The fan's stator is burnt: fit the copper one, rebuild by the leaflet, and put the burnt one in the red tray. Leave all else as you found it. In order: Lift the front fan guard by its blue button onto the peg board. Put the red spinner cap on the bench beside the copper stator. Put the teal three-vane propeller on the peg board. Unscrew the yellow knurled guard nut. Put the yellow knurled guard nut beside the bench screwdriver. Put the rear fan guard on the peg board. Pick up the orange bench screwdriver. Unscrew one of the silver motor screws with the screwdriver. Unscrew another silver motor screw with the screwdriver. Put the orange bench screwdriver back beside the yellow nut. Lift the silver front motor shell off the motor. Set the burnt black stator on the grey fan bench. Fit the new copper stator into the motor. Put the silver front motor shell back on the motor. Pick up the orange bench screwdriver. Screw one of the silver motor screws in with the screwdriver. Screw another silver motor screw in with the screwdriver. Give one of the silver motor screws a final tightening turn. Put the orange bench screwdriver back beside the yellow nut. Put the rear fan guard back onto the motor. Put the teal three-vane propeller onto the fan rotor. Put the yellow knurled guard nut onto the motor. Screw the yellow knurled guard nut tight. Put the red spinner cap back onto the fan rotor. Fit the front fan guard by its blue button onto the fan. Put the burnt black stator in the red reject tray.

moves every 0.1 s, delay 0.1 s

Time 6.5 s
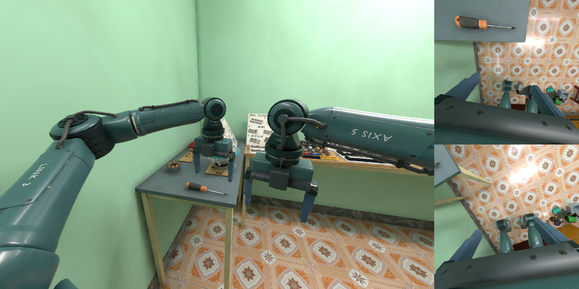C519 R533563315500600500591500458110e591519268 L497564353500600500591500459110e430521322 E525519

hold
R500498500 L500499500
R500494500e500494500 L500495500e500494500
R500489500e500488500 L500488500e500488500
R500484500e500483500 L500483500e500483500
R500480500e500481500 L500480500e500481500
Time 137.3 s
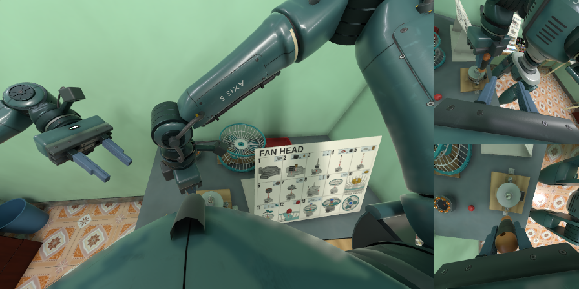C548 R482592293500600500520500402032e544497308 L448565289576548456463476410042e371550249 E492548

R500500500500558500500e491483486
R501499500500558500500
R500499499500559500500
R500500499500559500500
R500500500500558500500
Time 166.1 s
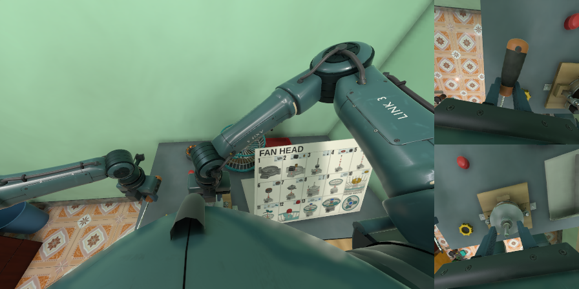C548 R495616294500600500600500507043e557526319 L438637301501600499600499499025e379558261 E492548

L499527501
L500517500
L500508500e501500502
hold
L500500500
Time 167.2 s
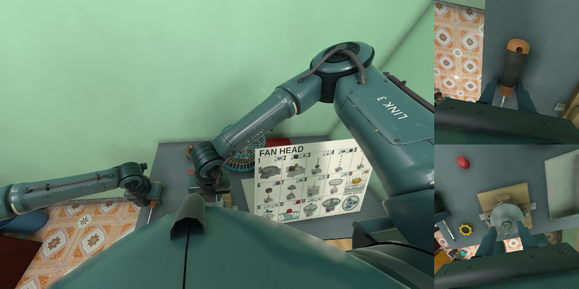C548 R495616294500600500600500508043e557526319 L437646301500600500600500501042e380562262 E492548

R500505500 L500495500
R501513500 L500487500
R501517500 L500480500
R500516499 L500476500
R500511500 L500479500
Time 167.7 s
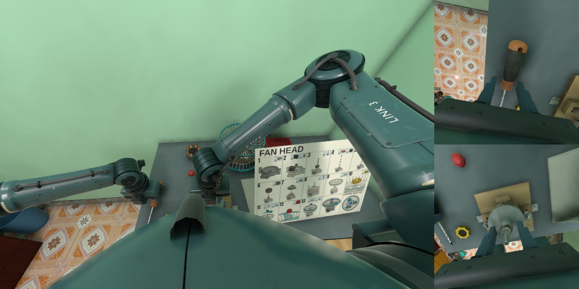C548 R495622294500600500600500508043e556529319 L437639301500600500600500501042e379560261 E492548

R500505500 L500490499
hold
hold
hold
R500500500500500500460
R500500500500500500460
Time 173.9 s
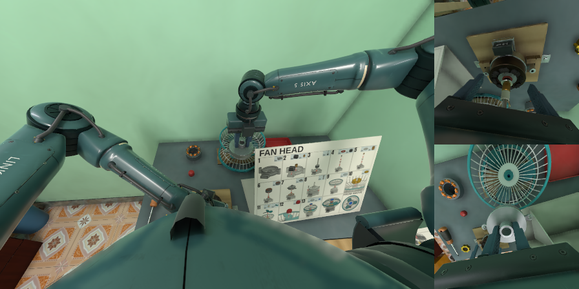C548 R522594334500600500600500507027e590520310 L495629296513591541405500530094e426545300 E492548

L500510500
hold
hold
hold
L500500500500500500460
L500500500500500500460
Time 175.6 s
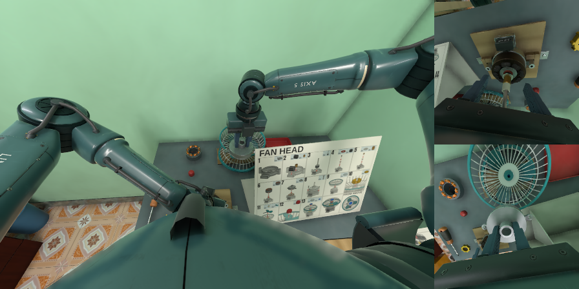C548 R522594334500600500600500507027e590520310 L495618296513590541405500530075e424537300 E492548

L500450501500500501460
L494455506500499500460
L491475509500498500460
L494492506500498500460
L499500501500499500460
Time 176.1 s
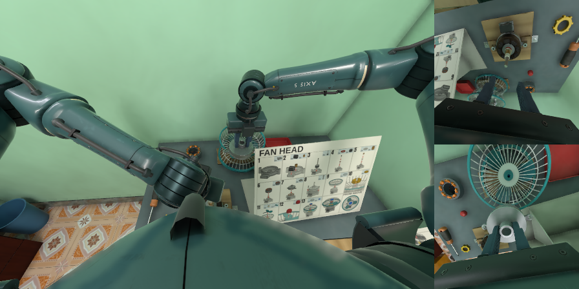C548 R522594334500600500600500507027e590520310 L493598298512591540404500528036e419524298 E492548

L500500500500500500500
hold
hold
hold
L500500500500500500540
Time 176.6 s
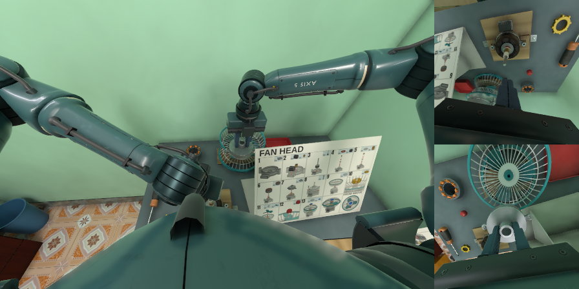C548 R522594334500600500600500507027e590520310 L493598298512591540404500528000e419524298 E492548

L500500500500500500540
L500500500500500500540
L500500500500500500540
L500500500500500500540
L500500500500500500540
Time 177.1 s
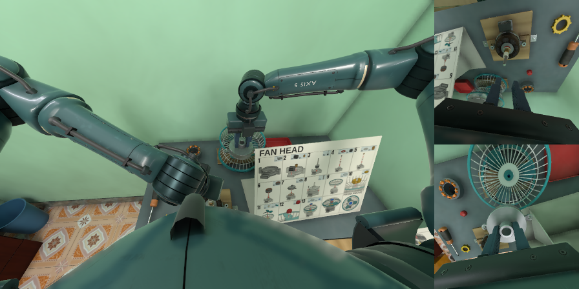C548 R522594334500600500600500507027e590520310 L493598298512591540404500528028e419524298 E492548

L500500500500500500540
L500500500500500500540
L500500500500500500539
hold
hold
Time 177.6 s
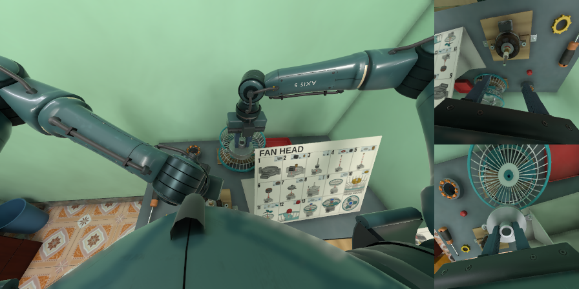C548 R522594334500600500600500507027e590520310 L493598298512591540404500528078e419524298 E492548

hold
hold
hold
L502506498
L506518494500501500500
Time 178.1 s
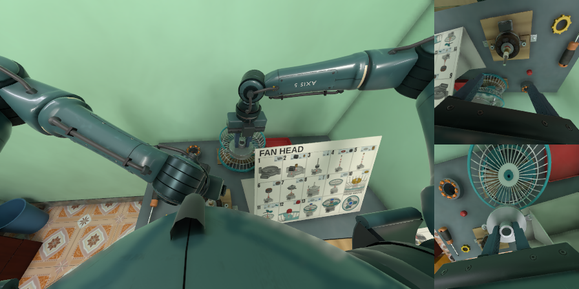C548 R522594334500600500600500507027e590520310 L493598298512591540404500528094e419524298 E492548

L507530493
L505540495500502500500
L502543497
L500539499500502499500
L500528499
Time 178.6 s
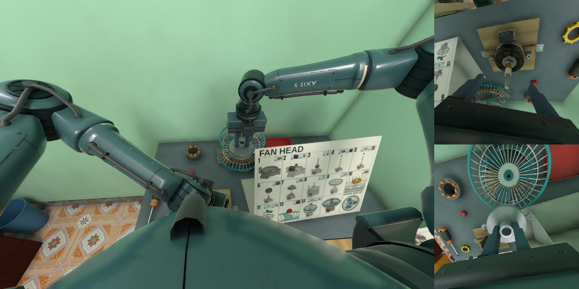C548 R522594334500600500600500507027e590520310 L495615296512591540405500530094e424536300 E492548

L500513500
hold
hold
hold
hold
L499511499500498500500
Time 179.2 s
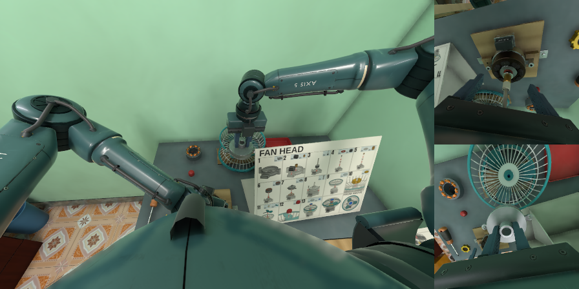C548 R522594334500600500600500507027e590520310 L495623296514591540405500531094e425541300 E492548

L499522499500497500500
L499524500
L500519500
L500510500
L500503500
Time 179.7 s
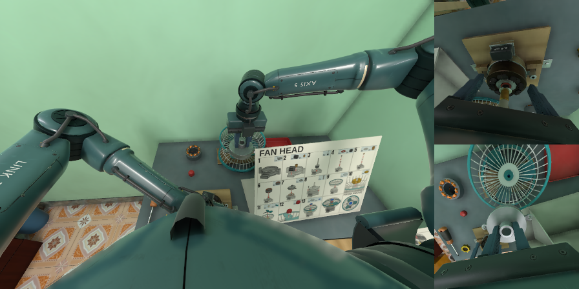C548 R522594334500600500600500507027e590520310 L495632295513591540404500529094e426549300 E492548

hold
hold
L500500500500500501460
L500500500500500500460
L500499500501500500460
L500500499500500500460
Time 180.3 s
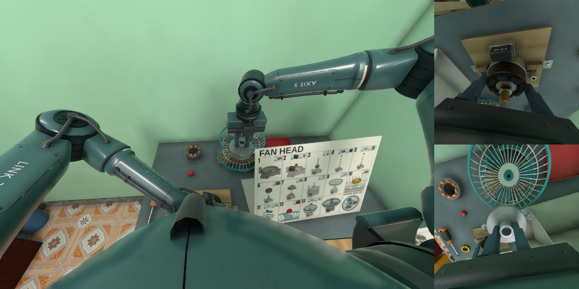C548 R521594334500600500600500507027e590520310 L495633296512591540404500529076e426549300 E492548

L500500500500500500460
L500500500500500500490
L500500500500500500490
L500497500500500500490
L500493500
L500486500
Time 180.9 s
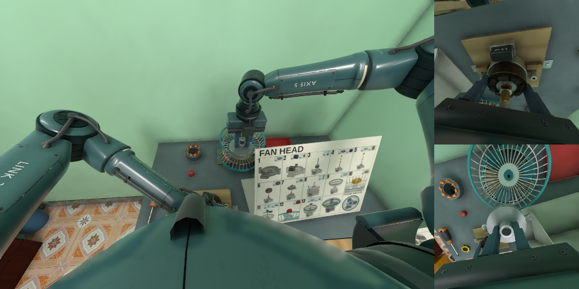C548 R521594334500600500600500507027e590520310 L495632295512591540404500529074e426548300 E492548

L500481500
L500476499
L500472499
L500480500
L500492500
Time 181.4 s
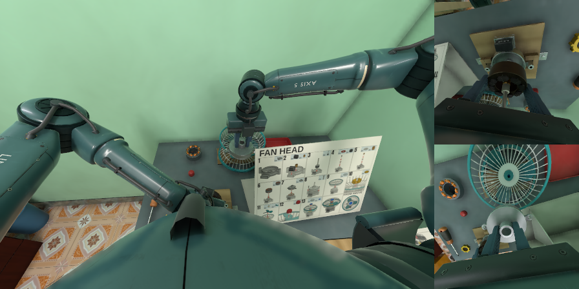C548 R522594334500600500600500507027e590520310 L495622295512591540404500529074e425542300 E492548

hold
hold
hold
L500482499
L500464499
L500452500
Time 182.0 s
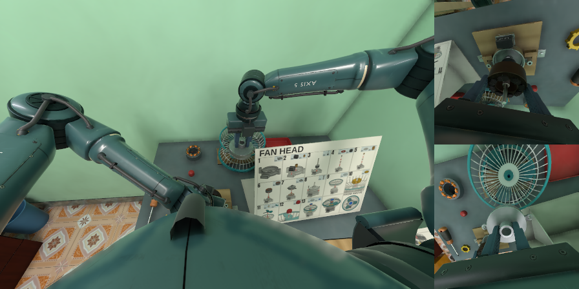C548 R522594334500600500600500507027e590520310 L495615295512591540404500529074e424535300 E492548

L499451502500499500500
L491456509500497500500
L481469518501496500500
L473491527501494500500
L469512531500493500500
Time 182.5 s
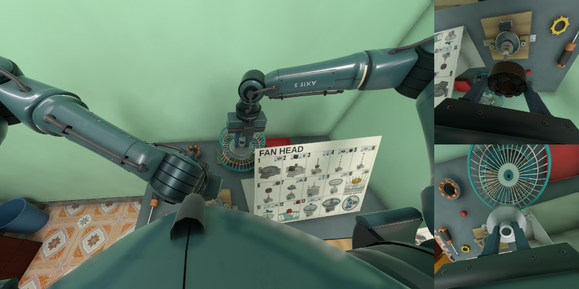C548 R521594334500600500600500507027e590520310 L490595299511591541403500526074e416522296 E492548

L466522533500493500500
L466522533500493500500
L466522532500493500500
L466522532501493500500
L466522532501493500500
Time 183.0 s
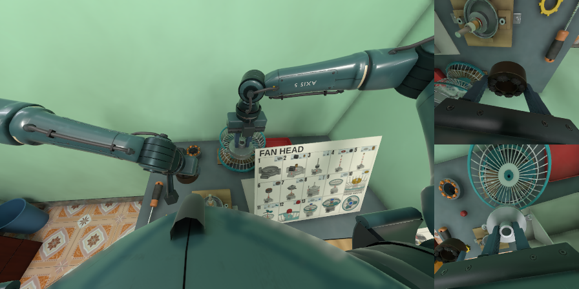C548 R522594334500600500600500507027e590520310 L472606317506591541401500513074e400528289 E492548

L467521532501493501500
L467522532501493501500
L468523531501493500500
L473530525500492500500
L481535519501493500500
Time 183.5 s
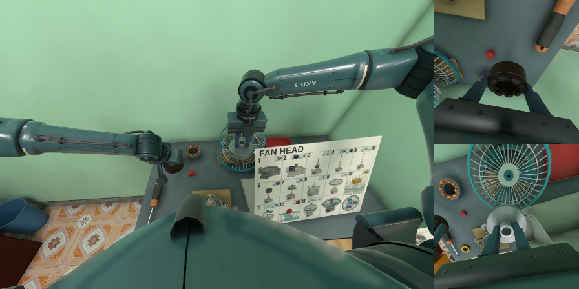C548 R522594334500600500600500507027e590520310 L454620335500591542400500499074e393535284 E492548

L490535511501496500500
L497529503e509517505
L501519499e507510504
L502509499
L501502500
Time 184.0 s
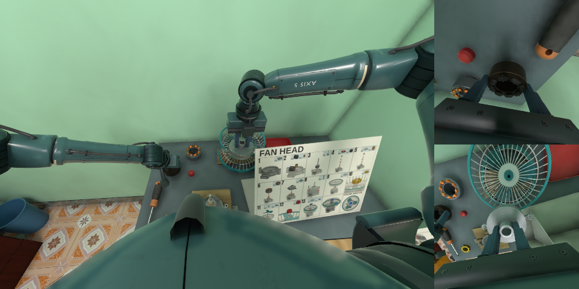C548 R522594334500600500600500507027e590520310 L448638340496591542400500493074e396545286 E492548

hold
L501499499
hold
L501501499500500500520
hold
hold
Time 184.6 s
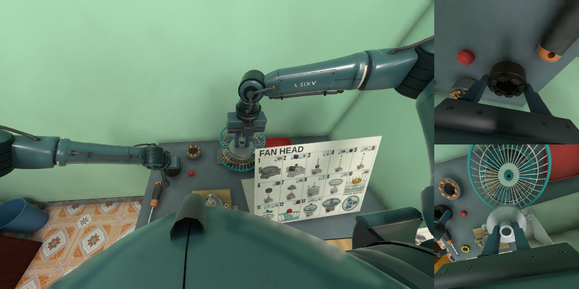C548 R522594334500600500600500507027e590520310 L448639340497590542400500493084e397546286 E492548

hold
hold
hold
L500498500
L500486500
L500473501
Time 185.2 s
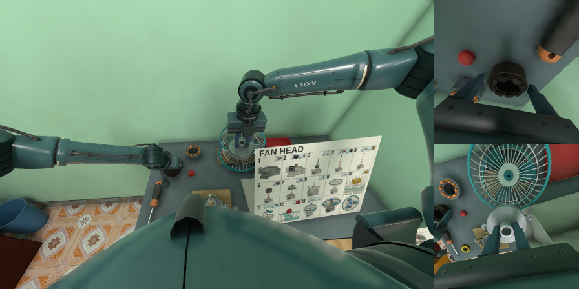C548 R522594334500600500600500507027e590520310 L448638340497591542400500493094e397546286 E492548

L504464505
L511464510500499500500
L521479519
L530497527500499500500
L534508530499499500500
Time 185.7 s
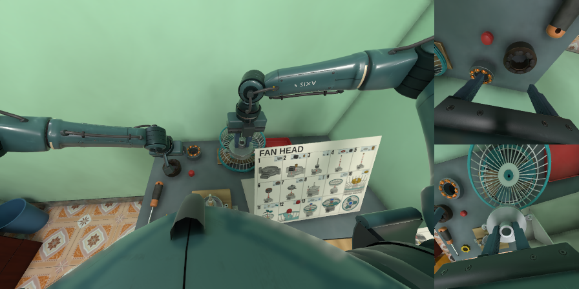C548 R522594334500600500600500507027e590520310 L455623347496590542400500492094e398538288 E492548

L534511530500499500500
L529511525501499500500
L524508521501499500500
L513505512
L504502503
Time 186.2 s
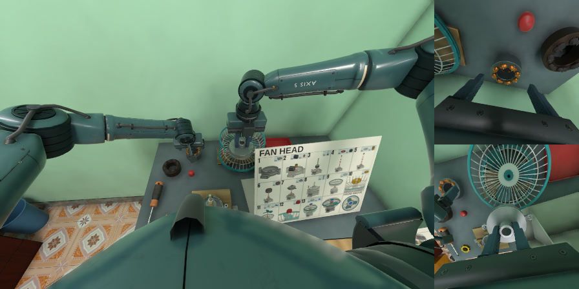C548 R521594334500600500600500507027e590520310 L470629360495591542401500490094e419545298 E492548

hold
hold
hold
L499511504e505504501
L497521507
